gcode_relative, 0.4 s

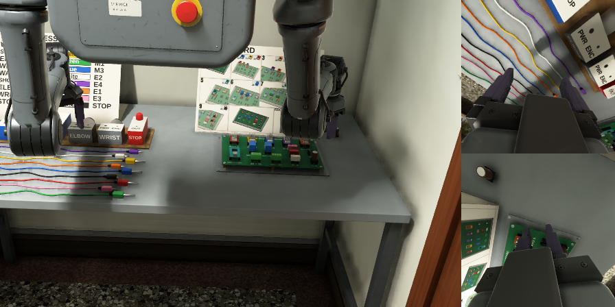R 479 -453 80, 5 -10 -99, -87 -49 0, 30. L 380 320 103, 0 0 -100, 64 -77 0, 94. Base. Camera -847 -104 696, 88 -4 -47, -1 -100 5

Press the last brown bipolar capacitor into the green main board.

T1 G91 G1 X104.8 Y-52.7 Z0.4 A-6.3 B-3.9 C35.3 S30.5
